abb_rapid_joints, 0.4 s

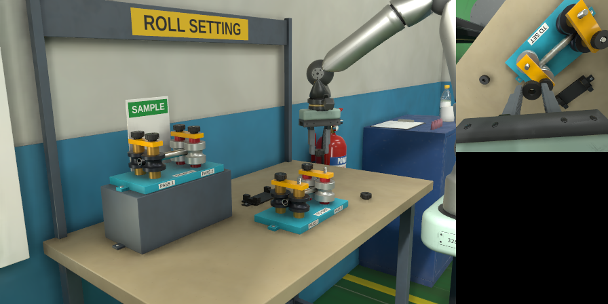R joints 128 14 50 118 -13 54 -122, 84 -408 1027, 0 0 -100, 78 -62 0, 32. Torso joints 519. Base. Camera 1135 193 1272, -72 -66 -20, -67 74 -3
MoveAbsJ [127.8,14.0,49.7,117.6,-13.4,53.9,-122.4], vmax, fine, tool0;
g_MoveTo 32.3;
Set_torso [518.7];
Set_base [0.0,0.0,0.0];

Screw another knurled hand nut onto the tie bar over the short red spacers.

MoveAbsJ [128.6,12.1,51.8,123.4,-12.1,50.0,-130.0], vmax, fine, tool0;
g_MoveTo 0.0;
Set_base [-0.1,0.0,0.0];
